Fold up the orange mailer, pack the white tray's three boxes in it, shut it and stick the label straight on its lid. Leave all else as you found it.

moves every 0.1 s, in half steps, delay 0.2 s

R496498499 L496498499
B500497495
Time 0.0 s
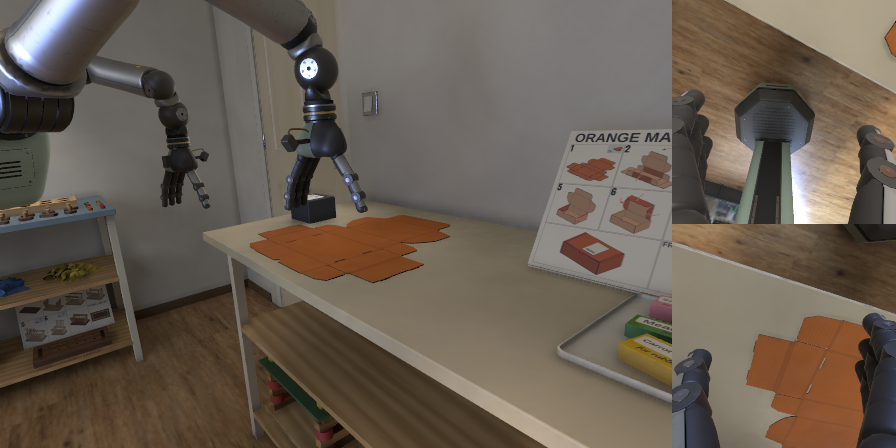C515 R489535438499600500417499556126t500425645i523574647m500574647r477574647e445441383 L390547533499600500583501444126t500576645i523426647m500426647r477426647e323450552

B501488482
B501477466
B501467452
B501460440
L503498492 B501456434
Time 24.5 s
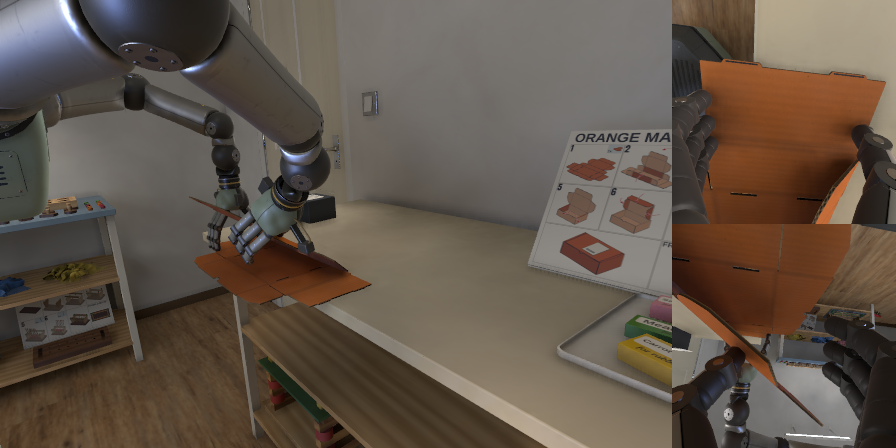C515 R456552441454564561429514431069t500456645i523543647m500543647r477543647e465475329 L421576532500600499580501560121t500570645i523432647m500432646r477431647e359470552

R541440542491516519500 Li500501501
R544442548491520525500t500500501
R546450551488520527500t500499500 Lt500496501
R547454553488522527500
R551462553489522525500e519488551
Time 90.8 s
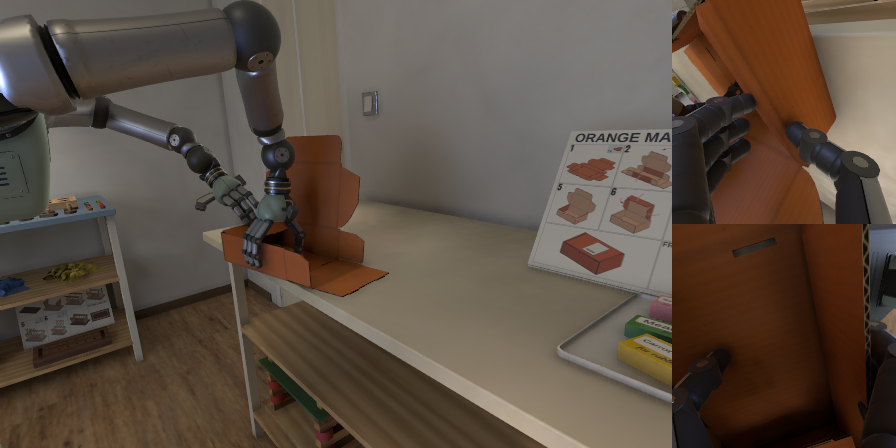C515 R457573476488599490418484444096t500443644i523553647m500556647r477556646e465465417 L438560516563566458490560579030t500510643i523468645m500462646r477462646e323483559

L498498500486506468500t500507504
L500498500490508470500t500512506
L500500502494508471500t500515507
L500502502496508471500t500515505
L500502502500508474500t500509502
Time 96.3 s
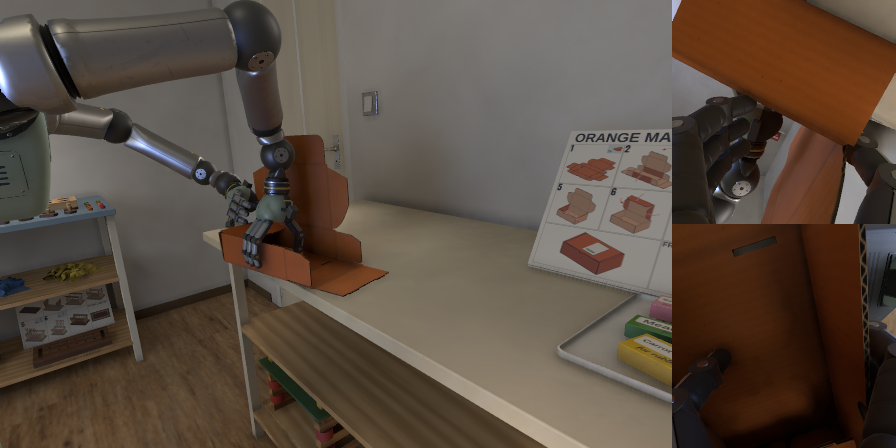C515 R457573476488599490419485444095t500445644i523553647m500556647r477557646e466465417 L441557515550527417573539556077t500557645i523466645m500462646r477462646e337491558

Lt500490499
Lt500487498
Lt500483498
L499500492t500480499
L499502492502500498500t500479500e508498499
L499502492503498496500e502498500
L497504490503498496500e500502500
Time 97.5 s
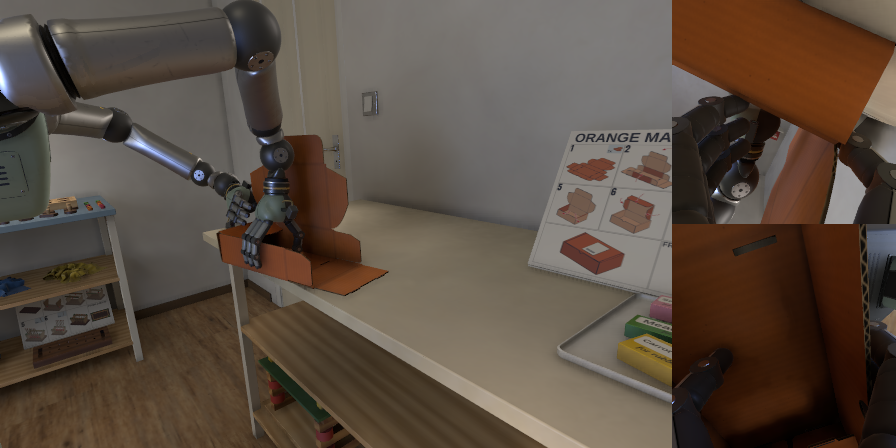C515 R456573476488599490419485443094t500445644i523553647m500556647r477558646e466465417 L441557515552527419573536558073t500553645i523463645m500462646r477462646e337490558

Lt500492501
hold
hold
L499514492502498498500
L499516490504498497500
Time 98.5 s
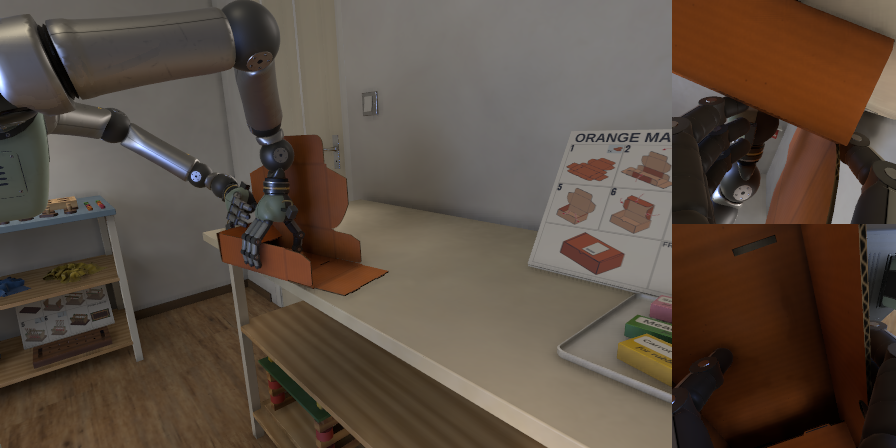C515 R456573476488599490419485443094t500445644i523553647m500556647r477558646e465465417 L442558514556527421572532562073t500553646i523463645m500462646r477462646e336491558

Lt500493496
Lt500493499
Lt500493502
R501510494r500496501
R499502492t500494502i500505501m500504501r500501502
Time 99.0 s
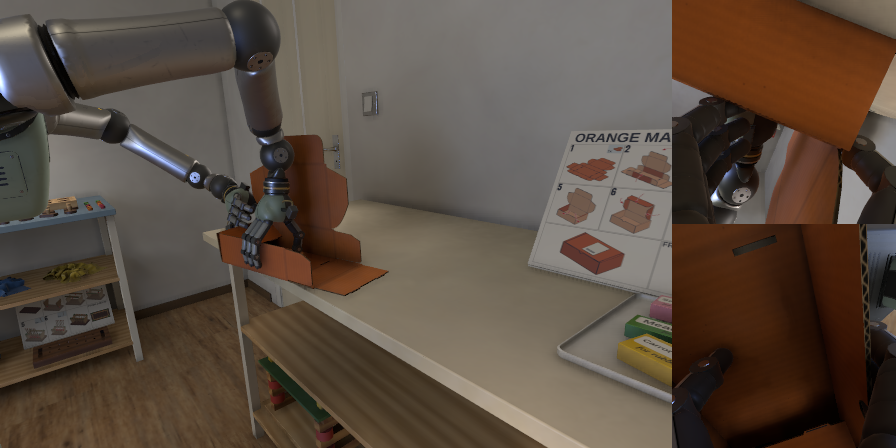C515 R456573476488599491419485443094t500445644i523553647m500556647r477558646e465465417 L442558513557527422571531563072t500552642i523463645m500462646r477462646e335491558

R495492491t500486502i500513501m500512501r500510502
R489480492498504502500t500482501i500514501m500515500r500514501
R480470497503506496500t500487500i500515499m500512499r500510500
R469466506507508491500m500507499r500509499
R458468514510508485500t500495499r500506499
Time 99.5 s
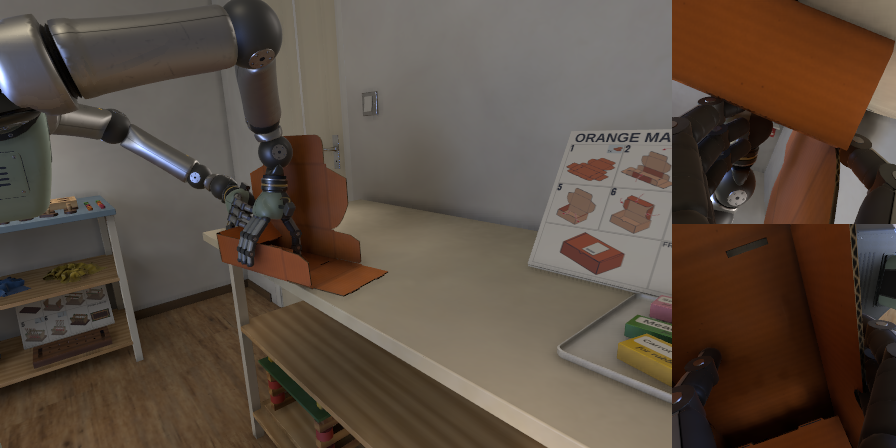C515 R455570475488599490419484444121t500431646i523566648m500569647r477569647e466464417 L443558513557527422571532563071t500551643i523462645m500462646r477462646e335491558

R450482530510508483500r500503499
R446494541510508485500i500501500 L495514493502500500500
R443500545510508485500r500499500
R443502547510508483500
R443502547510508485500e458500557
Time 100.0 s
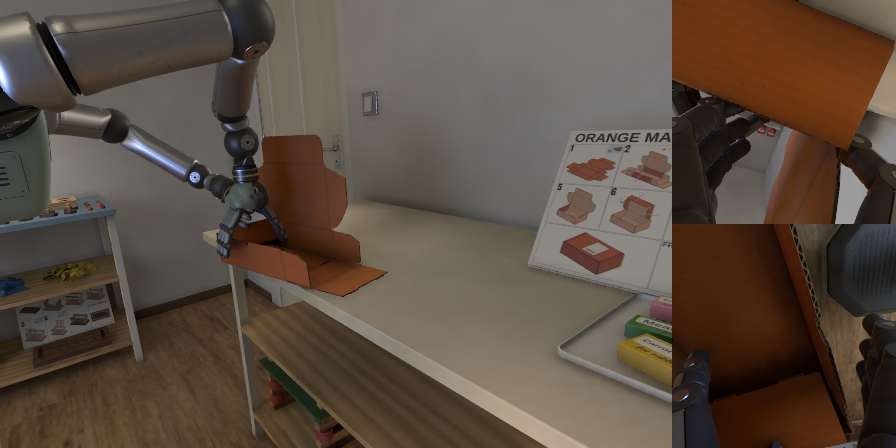C515 R441565484503600500413502451126t500424645i523574647m500574646r477574646e462461422 L443558513557527422571531563071t500551644i523462645m500462646r477462646e335491558

R448500543510508485500
R469500524507506491500
R489500507
hold
hold
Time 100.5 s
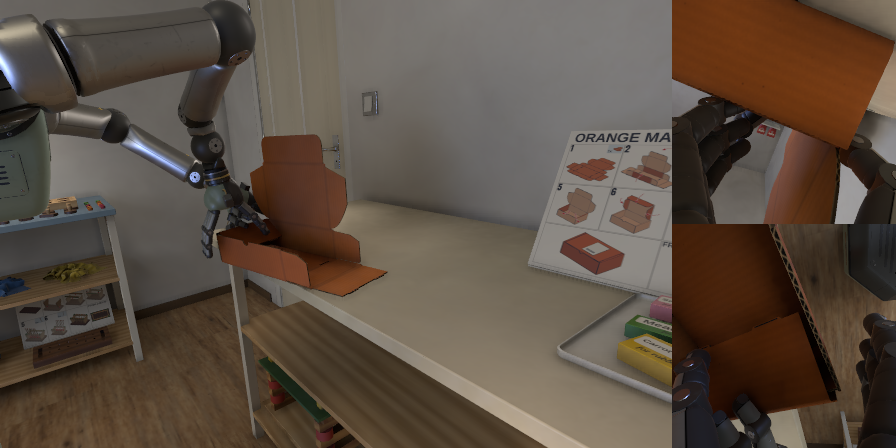C515 R431566493513599506411515456126t500424645i523574647m500574646r477574646e454461432 L443558513557527422571531563071t500551644i523462645m500462646r477462646e335491558

hold
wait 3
R500498500
hold
R500500498
hold
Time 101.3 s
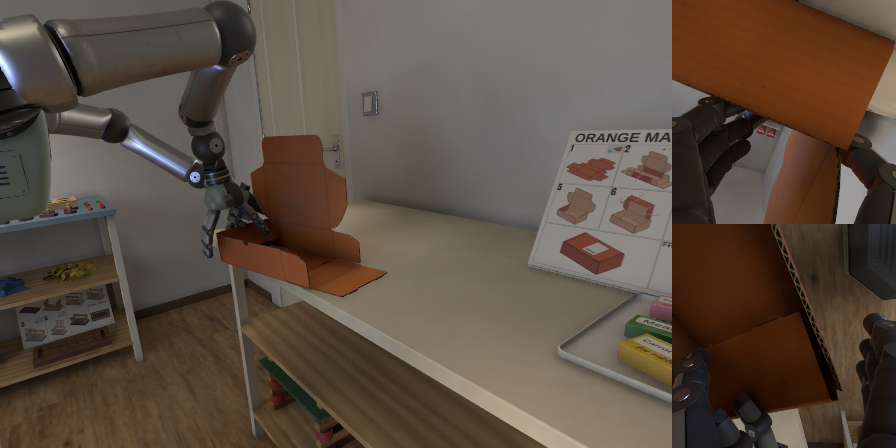C515 R431566494513599506411514456126t500424645i523574647m500574646r477574646e454461432 L443558513557527422571531563071t500551644i523462645m500462646r477462646e335491558

R498502500
R494506503
R491512505
R492516503 L495514491
R494516503 L497514490
R494514503t500501500 L499514490
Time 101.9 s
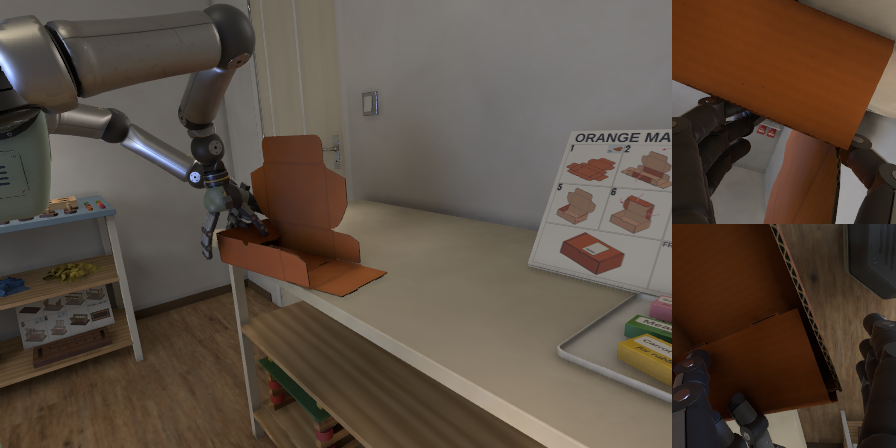C515 R430567495513599506411514456126t500424645i523574647m500574646r477574646e453462434 L443558513557527422571531563071t500551644i523462645m500462646r477462646e335491558

R494514503 L499514490
R491516505 L500512488
R489516507 L500512488
R489514509t500502501
R487512510
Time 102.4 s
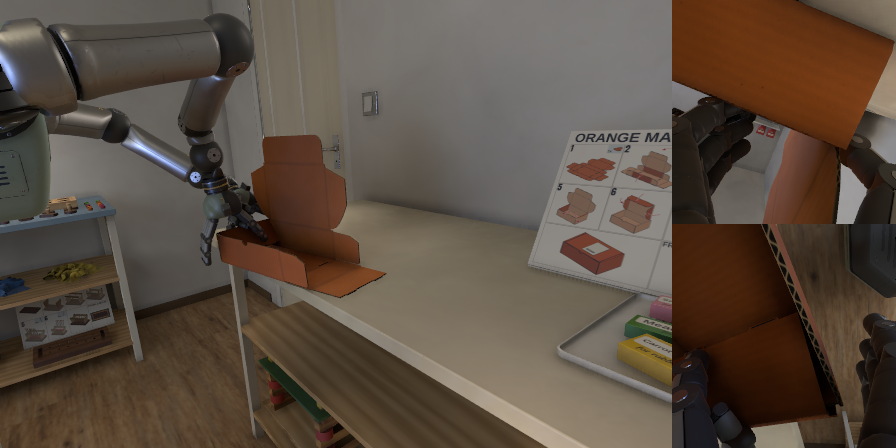C515 R429572496513599507411515457126t500423644i523574647m500574646r477574646e452465435 L443558513557528423571531563067t500550644i523462645m500466645r477462646e336491558

R484514512 Lt500502502
R482514512t500503502 L500512488t500501503
Rt500504502 Lt500499503m500496501
Lt500498503
Rt500506503 Lt500497502
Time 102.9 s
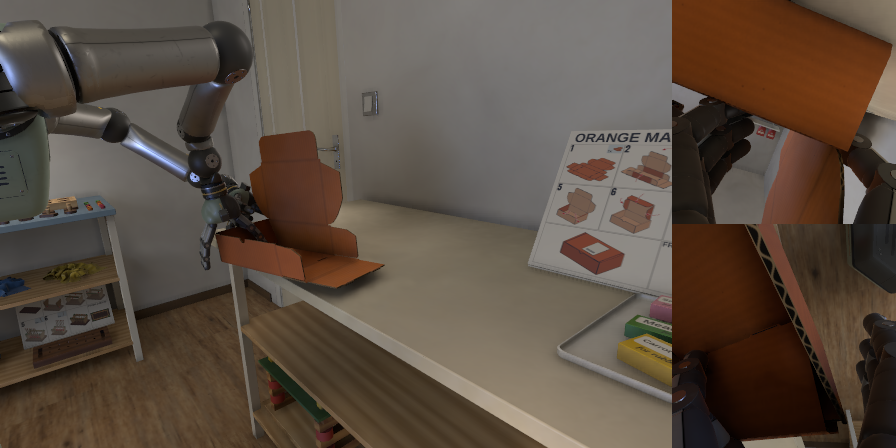C515 R427574497514599508410516459126t500421644i523574647m500574646r477574646e451468437 L442559513556528422571532563070t500553645i523466643m500466646r477462646e336491558

Rt500506503 Lt500496501
R491502505497490504500t500506503 Lt500495499
R494498501507488511500t500506503 Lt500495496
R499496496512486516500t500506502 Lt500495495
R503494490514486516500 Lt500496494
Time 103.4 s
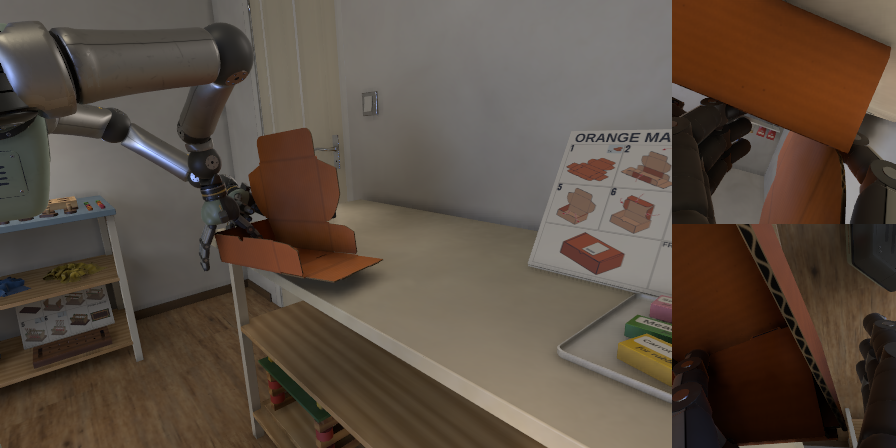C515 R427575498511599510410515458126t500424645i523574647m500574646r477574646e454468434 L442559513556529422571532563071t500552646i523466643m500463646r477462646e336491558

R503492490516486518500 Lt500495495
R503492492514488518500 Lt500496499
R503490492510490517500t500501500 Lt500496503
R505490493508490519500t500499500
R507488493507490521500
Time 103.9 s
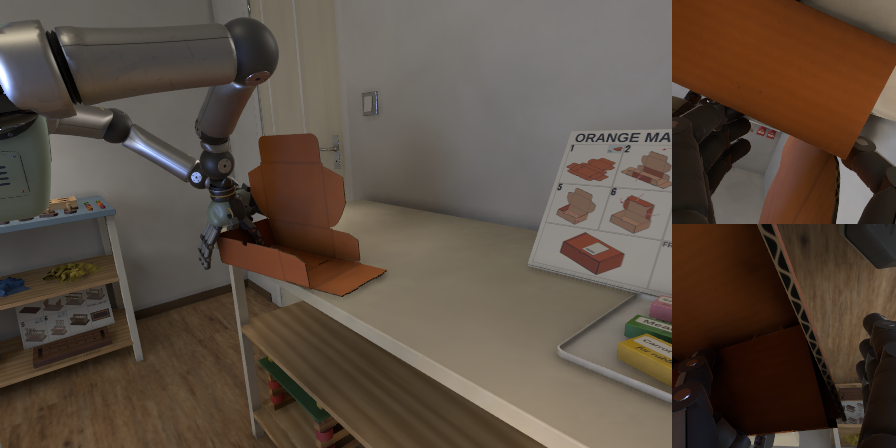C515 R427573496495597524413508452126t500428646i523574647m500574646r477574646e464470421 L444559512556528422571532563071t500551641i523463645m500463646r477462646e336491558

R507488493505490523500t500498499
R507488493500490526500t500498499
R507488495498490528500t500498499e509508481
R508488497496490528500t500498499
R508488497497490526500
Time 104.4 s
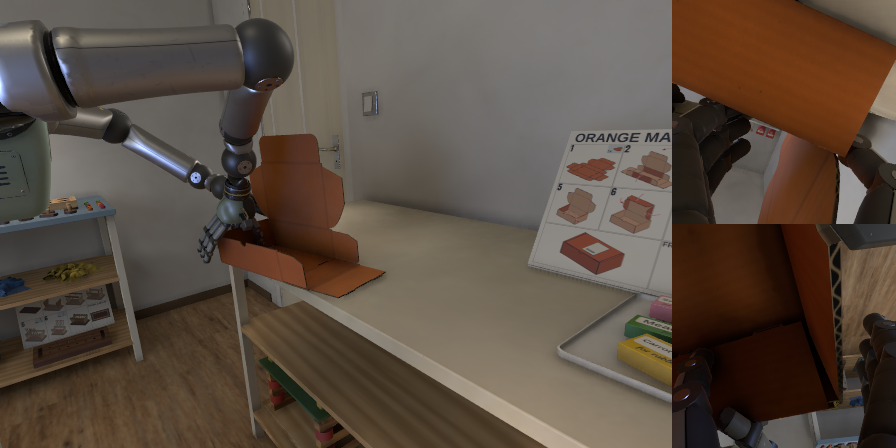C515 R428570495473592527417492445126t500426646i523574647m500574646r477574646e470474410 L443559512557528423571531563071t500551644i523463645m500463646r477462646e336491558

R508488497497490526500t500498499
R508490497497490526500
R506492499497492520500
R502496498499496510500t500499500
hold
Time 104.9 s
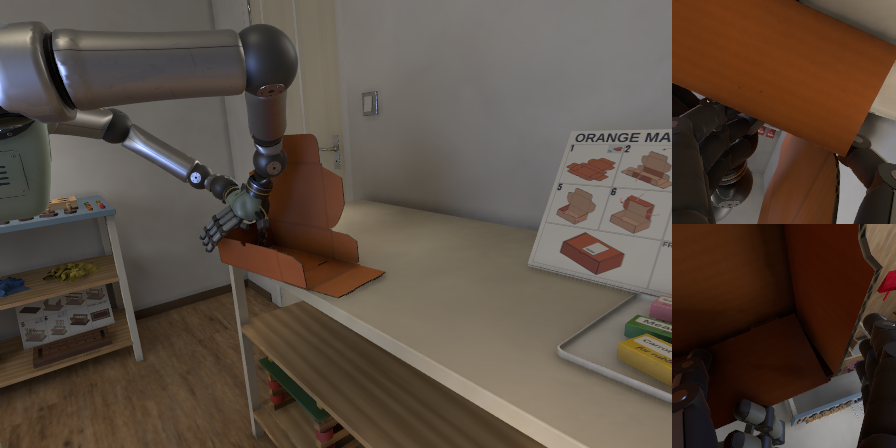C515 R430567494448583521427470438126t500424645i523574647m500574647r477574646e471476408 L443559512557528423571531563071t500551644i523463645m500463646r477462646e336491558

hold
hold
R498506500
R498510500
R498512500
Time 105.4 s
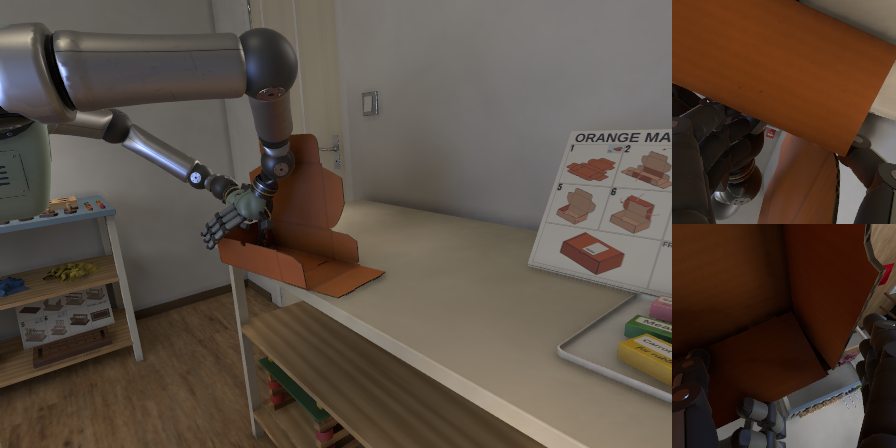C515 R431566494444581519429466438126t500423645i523574647m500574647r477574646e471477409 L443559512557528423571531563071t500551644i523463645m500463646r477462646e336491558

R498510500t500501501
R498510498
R498510498t500502501
R498512498
R498514498 L494508497
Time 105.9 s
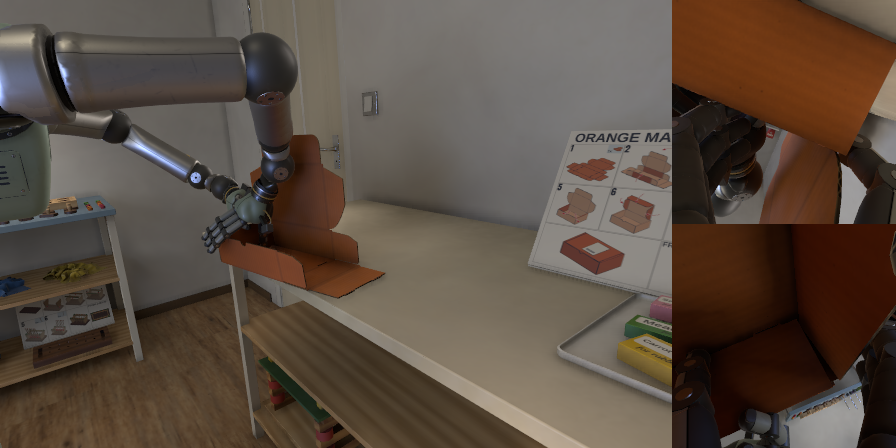C515 R431569495445581520429467437126t500424645i523574647m500574647r477574646e471478409 L444559512557528423571532563071t500552644i523464645m500463646r477462646e336491558

L494498503
L494488511
L495482524
Rt500500499 L493484535t500499501
L491494539
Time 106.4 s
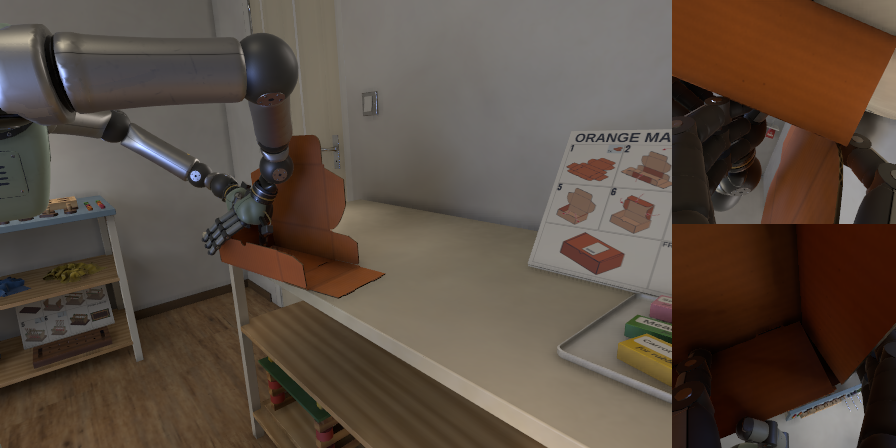C515 R431569495446581522429470437126t500425646i523574647m500574647r477574646e471479409 L443557513557528423571531563070t500550644i523468645m500463646r477462646e335491558

L489506539t500502501
L492518527
L500524516
L508520503
L511510495
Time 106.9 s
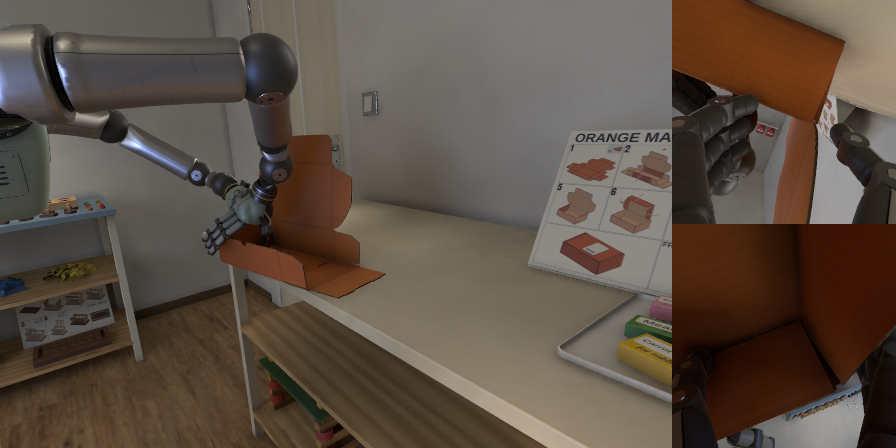C515 R431569495446582522428470437126t500424644i523574647m500574647r477574646e471479409 L441559523557528423571531563071t500551645i523470645m500463646r477462646e334492558

hold
Rt500500501
L500500498
hold
hold
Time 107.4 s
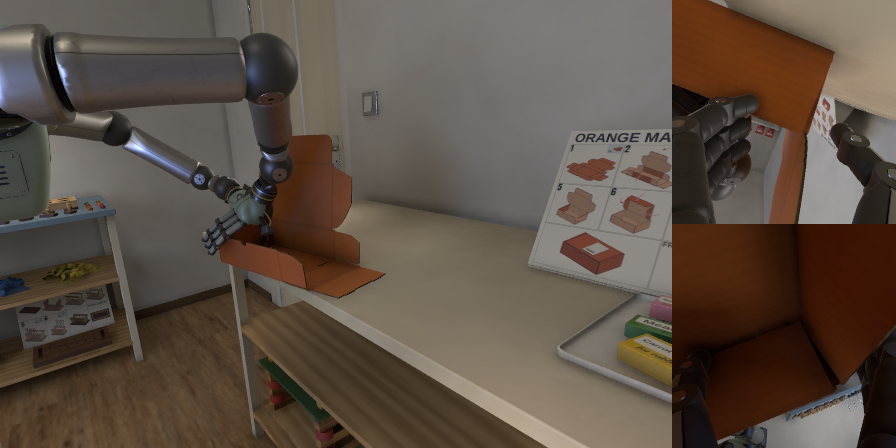C515 R431569495446582522429470437126t500424645i523574647m500574647r477574646e471479409 L442561523557528423571531563071t500551645i523470645m500463646r477462646e336493557

hold
hold
L500500500
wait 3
R498506498t500499499
R498500500
R498496500
R498492502
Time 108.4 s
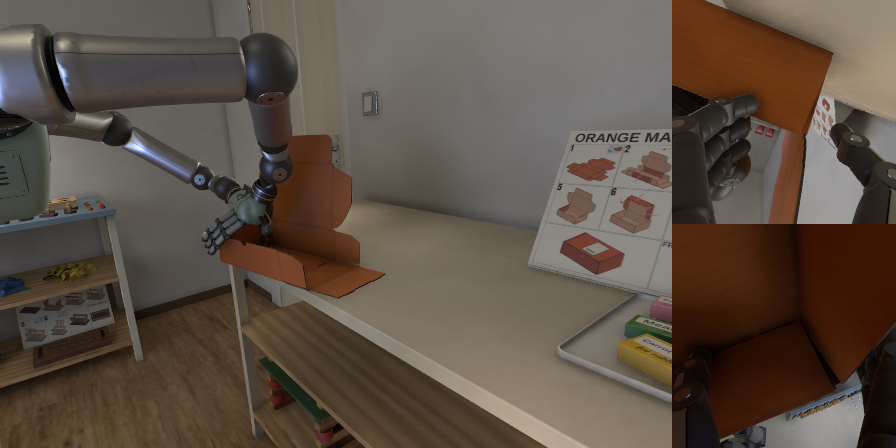C515 R431569495446581521429469437126t500425645i523574647m500574647r477574646e471478409 L443561523557528423571531563071t500551645i523470645m500463646r477462646e336493557

R496490503
R494492503
R492496503
R491496505 L501498494
R493496505t500501501 L503498494
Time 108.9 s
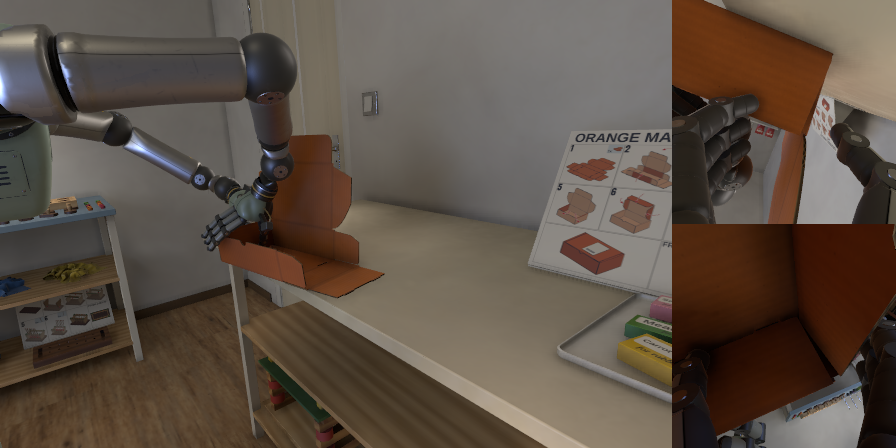C515 R430568496445581519429466438126t500423644i523574647m500574647r477574646e470478410 L442561523557528423571531563071t500551645i523470645m500463646r477462646e336493558

R491496505 L503498492
R491496505t500502501 L503498492
R489496507 L503498492
R489496507t500503501 L505500493
R489494507 L505500491
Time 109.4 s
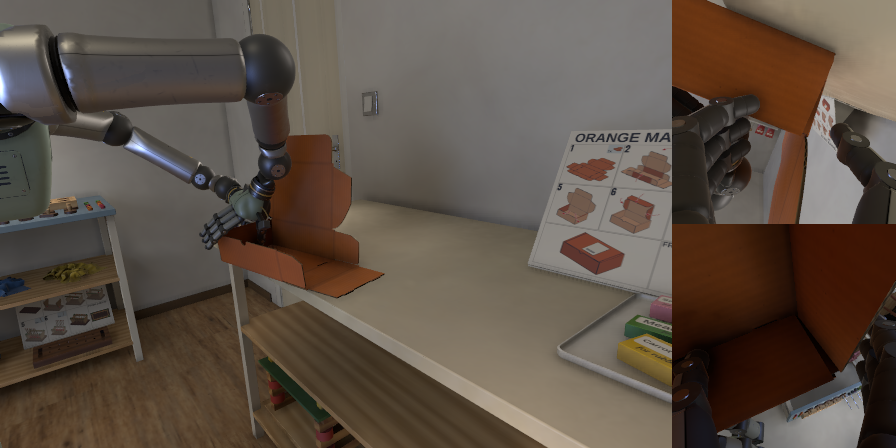C515 R428567498445581519429466438126t500423644i523574647m500574647r477574646e470478412 L443561523557528422571531563071t500551645i523471644m500463646r477462646e336493557

R491496505
Rt500503501
Rt500504502
hold
Lt500496500i500498503m500502500r500501501
R496496501503496508500 Lt500493500i500501503m500505500r500505501
R498498502504498519500t500505502 Lt500490500i500505503m500509500r500508500
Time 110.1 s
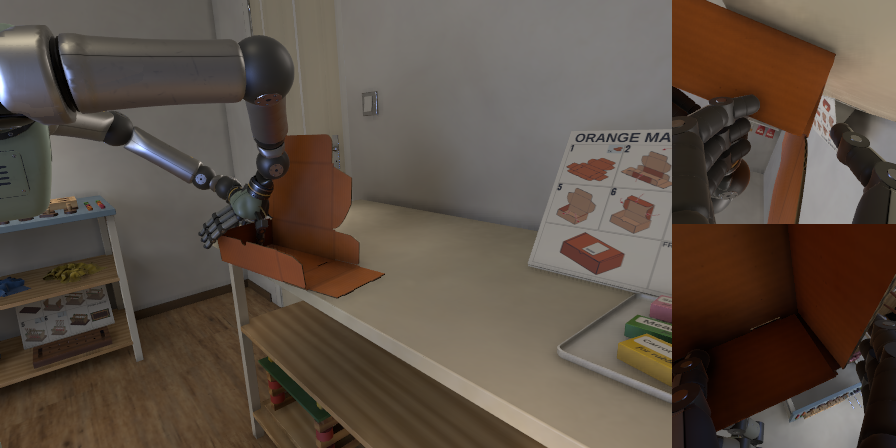C515 R428567499445581519428466439126t500423644i523574647m500574647r477574646e469478413 L443561523556528422571531563071t500551645i523471644m500463646r477462646e337493557

R500500502505498521500 Lt500488500i500508502m500511500r500511500
R498504500503498521500 Lt500488500i500508502m500512500r500512500
R494510499502498514500 Lt500488500i500503501m500511500r500512500
R492516497t500506502 L505500495t500488500i500503501m500505500r500505500
R493516493 L500496502t500499500i500504501m500506500r500505500
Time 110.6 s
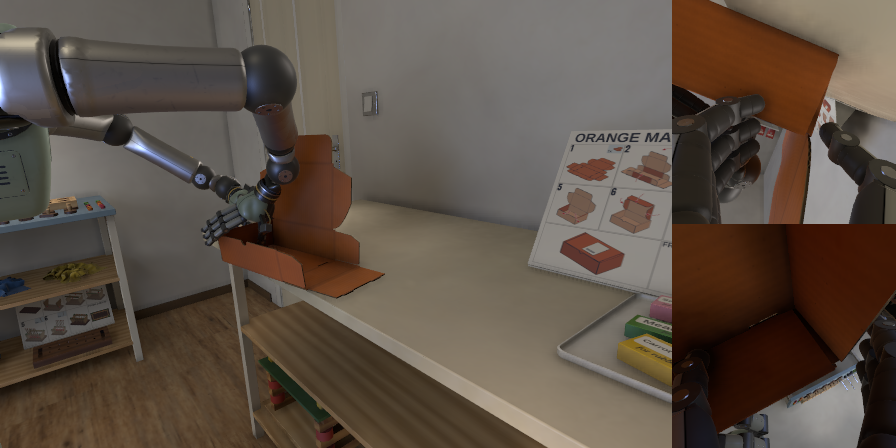C515 R429567499436574522431458441126t500423644i523574647m500574647r477574646e470483411 L443561523556528422571531563048t500539645i523476646m500473647r477473647e336493557

R493516491 L492494511500496500500
R493514491t500505502 L486492512501492506500t500494498i500501499m500503499r500503499
L483492508500488512500t500491498i500502499m500502499r500504499
L481490504500484518500t500490498m500502499
L480492499500480526500t500499500i500501500m500501500r500499500
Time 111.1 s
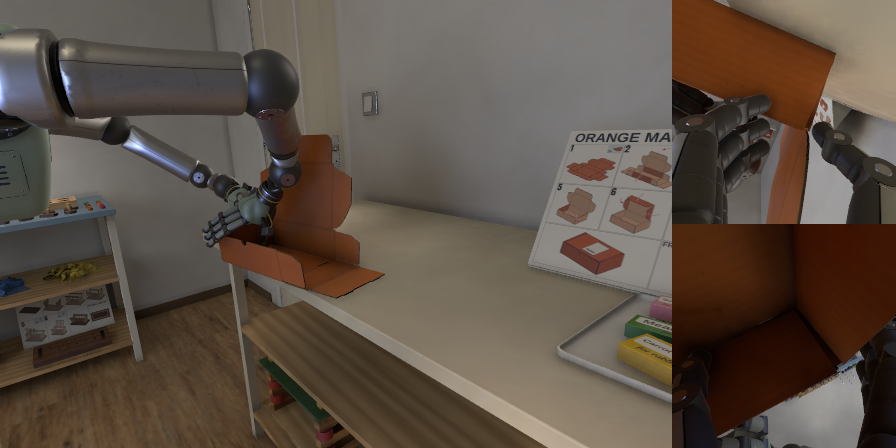C515 R429567499436573524431460439126t500425645i523574647m500574647r477574646e471484409 L441560525558529424569532565036t500534645i523480647m500480647r477481647e334491558

L482492496500476528500t500499501i500501501e471464504
L483492494500476528500t500497501e471466502
L485492494500478528500
L487492494500480526500t500496500
L489494494501482524500t500496500
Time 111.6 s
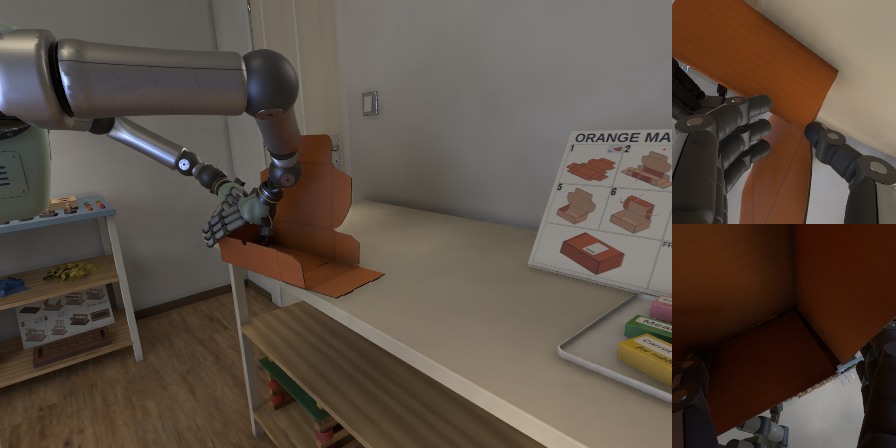C515 R429567499436573524432460439126t500424645i523574647m500574647r477574646e471484409 L436559525563543436546546576028t500527645i523481647m500481646r477481646e324483559

L491494495499482522500t500490497i500506498m500505499r500505499
L493494493499482522500t500499500i500500499m500500501r500500501
L493494491501482524500t500498500i500501500m500501500r500501500
L493496491501480524500t500502502i500497501m500498501r500498501
Rt500505503 L495494489501480524500t500501501m500498500r500499500
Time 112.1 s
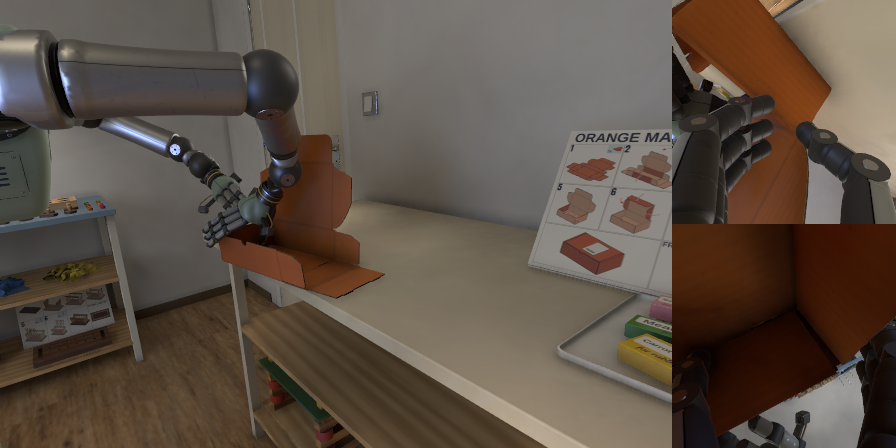C515 R429567499436573524432460439126t500424645i523574647m500574647r477574646e471484409 L433558524562558447520554582018t500519644i523484646m500483646r477483646e320479559

L495494489500478526500
L498496488500478526500
L500496486500478528500
L500496486500478528500
Rt500504501 L500496486500478528500
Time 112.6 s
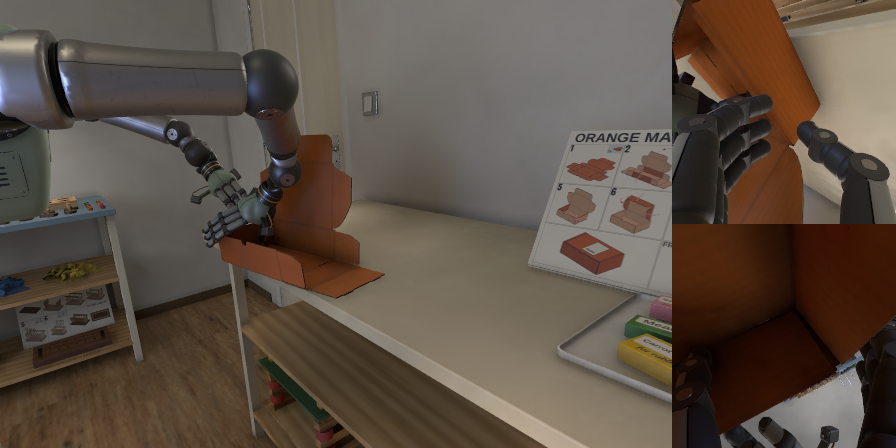C515 R429567499436573524432460439126t500425646i523574647m500574647r477574646e471484409 L432557521556572459490555583022t500521645i523481647m500481647r477481647e322474559

L502496488499478526500e547472494
L502496488499478526500
L502496488500478526500
L502498488500480526500
L502498488501480524500
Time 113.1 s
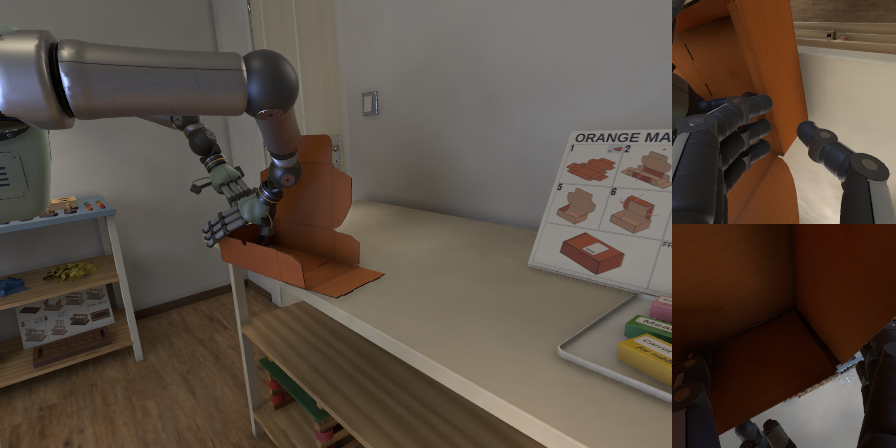C515 R429567499436573524432460439126t500424645i523574647m500574647r477574646e471484409 L432556519543585469459548577022t500521645i523481647m500481647r477481647e333467558

L500498486501480524500
L500496488499482524500
L501496492500488514500
hold
hold
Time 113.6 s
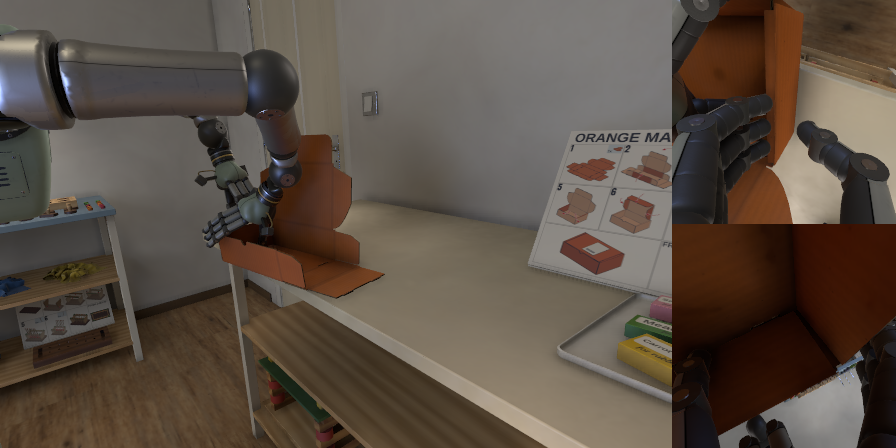C515 R429567499436573524432460439126t500424645i523574647m500574647r477574646e471484409 L432556516527593476435535567022t500521645i523481647m500481647r477481647e346462554

hold
L498500500
hold
L496500499
hold
hold
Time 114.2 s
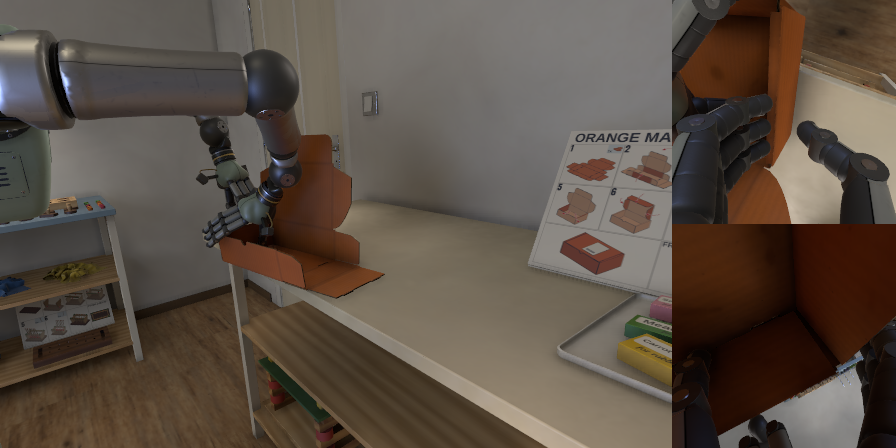C515 R429567499436573524432460439126t500424645i523574647m500574647r477574646e471484409 L432556516525594477433534566022t500521645i523481647m500481647r477481647e347462554

L500500500
hold
L500502498498500502500
L503506496498502502500
L503510496
L501512496
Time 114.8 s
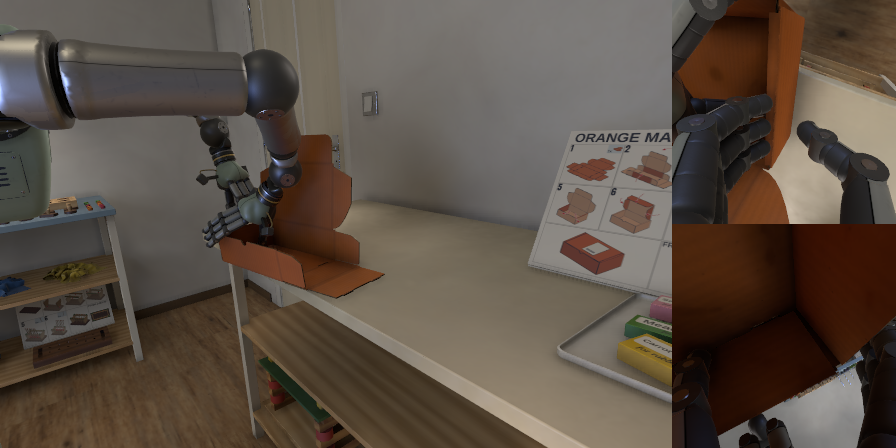C515 R429567499436573524432460439126t500424645i523574647m500574647r477574646e471484409 L432557516525594476433534566022t500521645i523481647m500481647r477481647e347462554

L498512498
L498512500
L498512500
L498510500500500502500
hold
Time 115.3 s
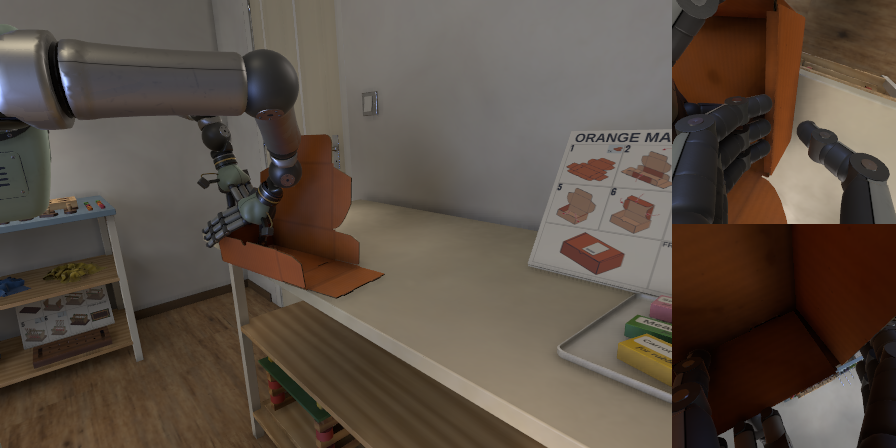C515 R429567499436573524432460439126t500424645i523574647m500574647r477574646e471484410 L432559515525594476434535566023t500521645i523481646m500481646r477481647e348464554

Lm500501500
hold
L498512500
L498518500
L498524500
L498530500i500500501
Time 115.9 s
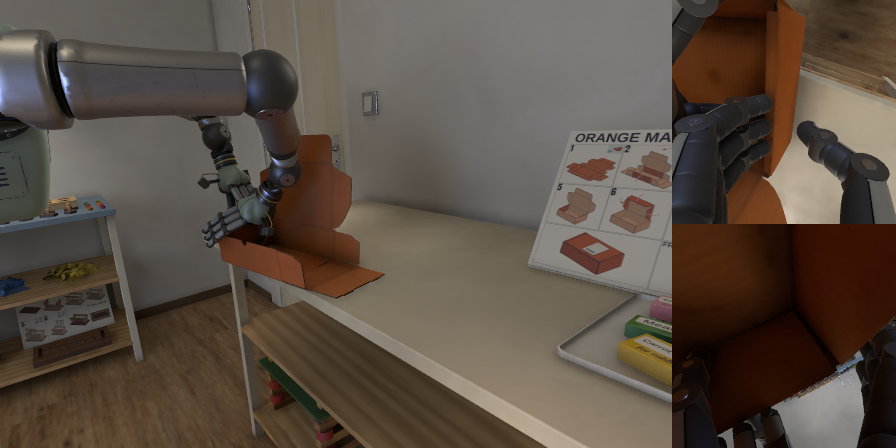C515 R429567499436573524432460439126t500424645i523574647m500574647r477574646e471484410 L433559515525594475434535566022t500521645i523481646m500481646r477481646e348464554

L498536500i500500502e521508495
Rt500506502 L498540502m500500501r500499501
L496542501m500500502r500499502
Rt500507503
Rt500508503 Li500499503r500498502
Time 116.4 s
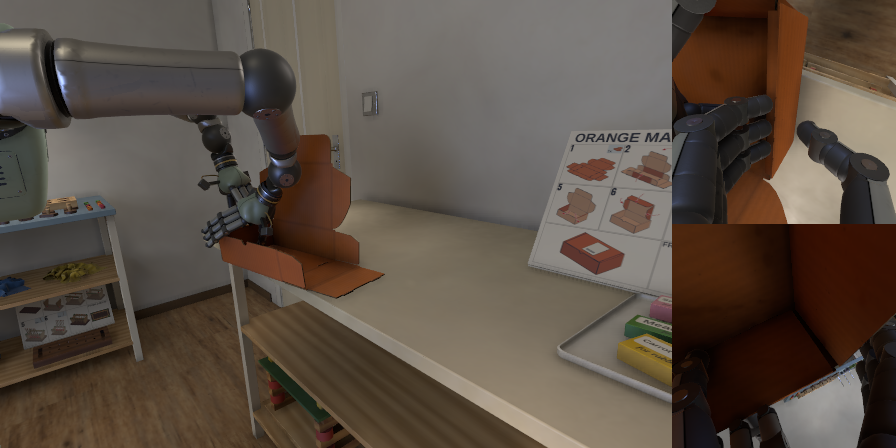C515 R429567499436573524432460439126t500423644i523574647m500574647r477574646e471484410 L433560515526593474435537566022t500521645i523481645m500481645r477482645e348464554

L496540501r500498502
L496530501i500499504
Rt500509503 L494514503m500499503
L496506501r500498502
Rt500508503
R491512493 L498508500
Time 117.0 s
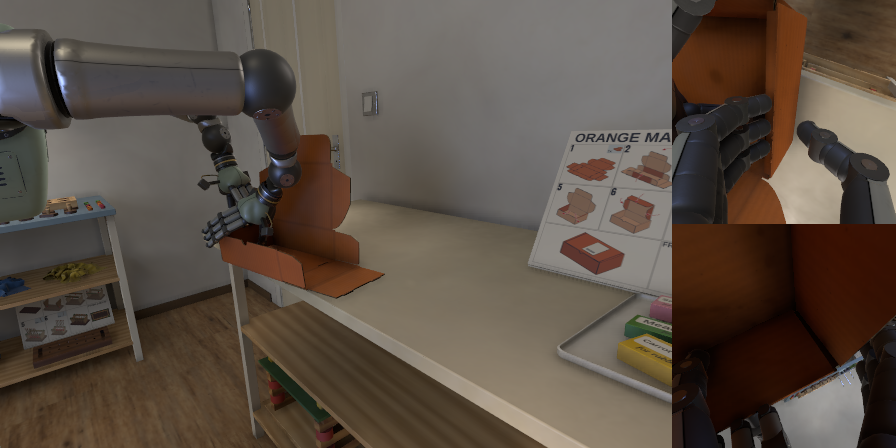C515 R429567499436573524432460439126t500424644i523574647m500574647r477574646e471484410 L433560515526593474434537566023t500521645i523480647m500480647r477480647e348464554

Rt500506503
Li500499500m500501499
R493508491 L498502500t500501500m500500499
R496494485 L496484501t500504500i500495500m500496499r500495500
R505476476494496503500 L498468498504500503500t500508500i500490499m500492499r500491499
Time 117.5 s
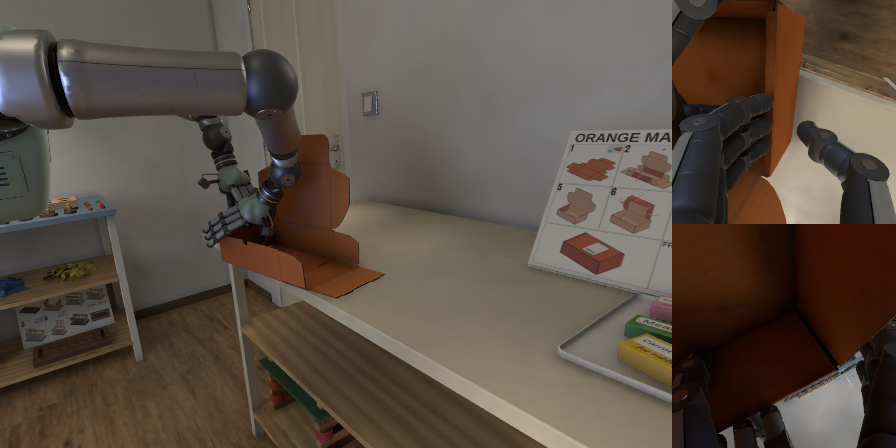C515 R429567499436573524432460439126t500425645i523574647m500574647r477574646e471484410 L432559515524594475434535566023t500521645i523481648m500480648r477480648e348463554

R519462466492496497500t500503501 L502472488511500508500t500511500i500489499m500489500r500490499
R535460452493494491500t500497498 L505486476516500514500t500512500i500489499m500488500r500490499
R551468438492492485500t500495498 L510494473516500516500t500512500i500489499m500488500r500489499
R562480432491492481500t500495498e505440475 L511496475516500516500t500513500i500489500m500488500r500489500
R564492428491492481500t500496499e501446476 L511496479516500516500t500513500i500489500m500488500r500488500e570474457
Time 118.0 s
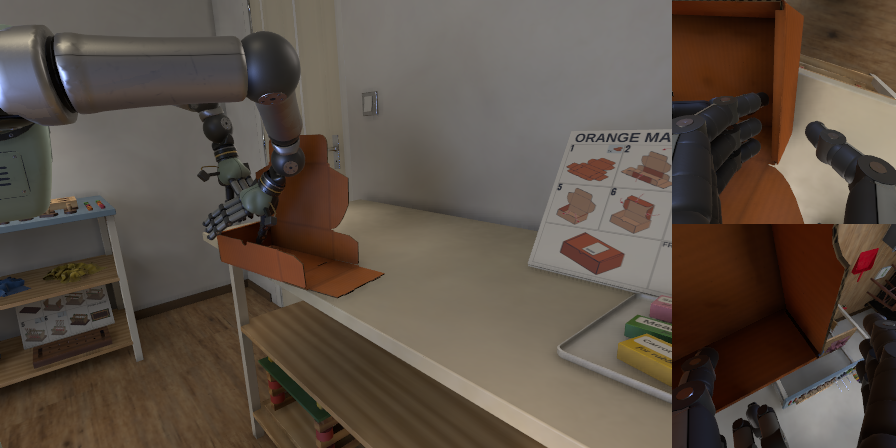C515 R433561492437575519433459439126t500430647i523574647m500574647r477574646e472477406 L433555514519596481432526568042t500530645i523470647m500471647r477470647e353459551

R565500424491492481500t500498499 L509496479516500516500t500513500i500488500m500488500r500488500
R565504424491492479500 L507496477516500516500t500513500i500488500m500488500r500488500
R569506425489490478500 L507498479516512514500t500513500i500488500m500488500r500488500
R567504424489490478500 L504498488511552506500t500512500i500489500m500490500r500489500
R566504426491492479500 L498498498504588501500i500493499m500493499e513480480
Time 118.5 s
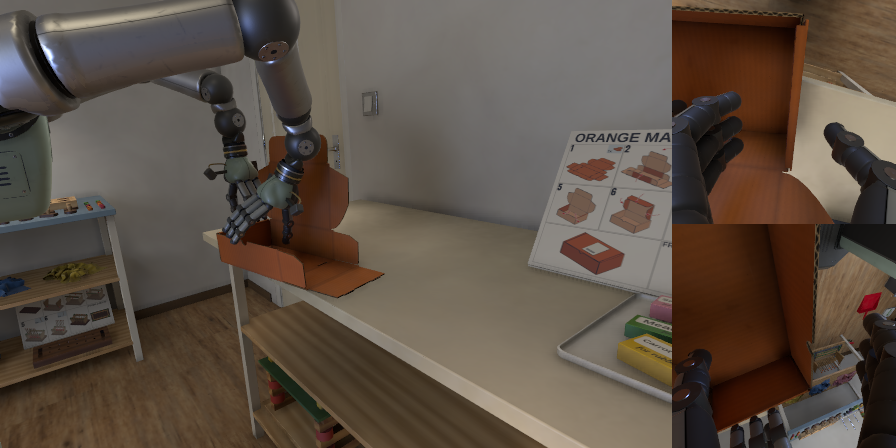C515 R452559472451587508430467437126t500425645i523574647m500574647r477574646e474463397 L435554508503600496429505571076t500547645i523454647m500453647r477454647e371452540

R566504426491492479500e501484474 L496500499500602500500
R564506426489492478500e503494476 L498500500500602500500
R567506424489492478500e506504473 L498500498500602500500
R567510424491490479500e506506473 L505500493500594500500
R563520426491492479500e503500478 L519502478500566500500
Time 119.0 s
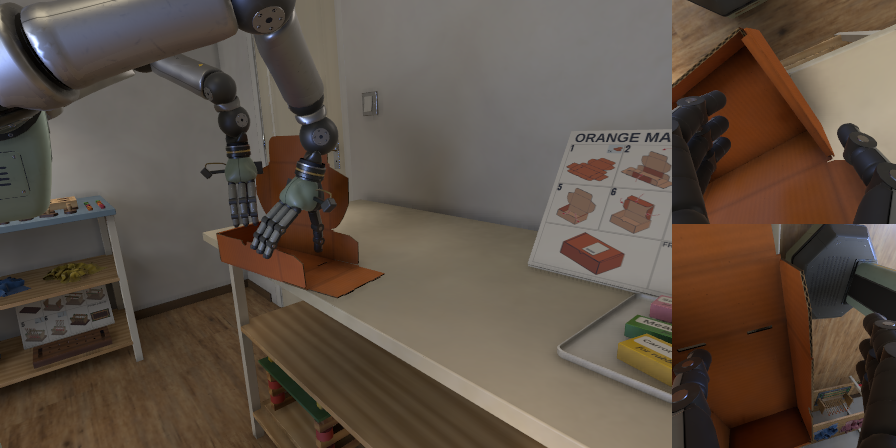C515 R471561452469595497429475434126t500425645i523574647m500574647r477574646e474457389 L436554507500600500496500600097t500558645i523443646m500443647r477443647e375446534

R554530433491494481500e502502484 L533504464502544500500
R534538456494496487500e507526493 L540506457502534500500
R517542478497496494500e510542499 L538512459500532500500
R505532493499498496500 L526524471498530498500
R498518500 L514538484500524498500
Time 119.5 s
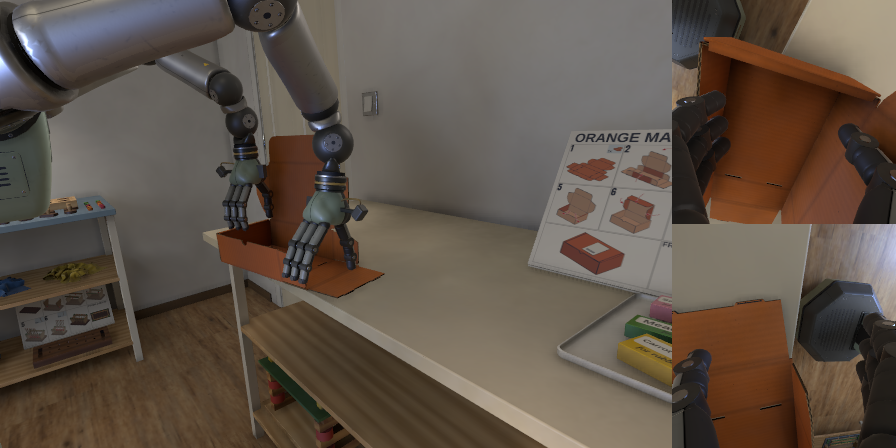C515 R487567434486598488430482431126t500425645i523574647m500574647r477574646e475459381 L443555501499600501554500584098t500559645i523443646m500443646r477443647e383444526

R494512503 L503552494500518498500
R494514501 L498564500500512500500e519554507
L498572502e519566511
L500568502
L500544502
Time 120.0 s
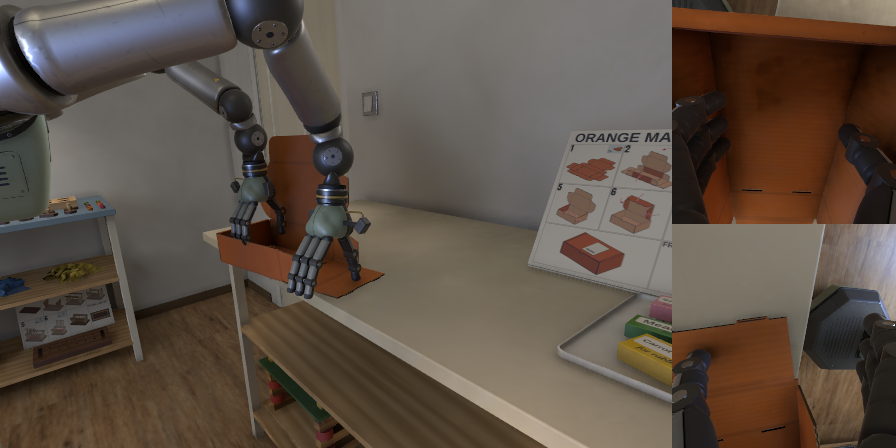C515 R488572433489599489430484430126t500424645i523574647m500574647r477574646e476464380 L447566496500600500570500571098t500559645i523443646m500443646r477443647e390452522

L500522500
L498518500r500501500
L498522500e503524504
Rt500500501 Li500501501m500501501
hold
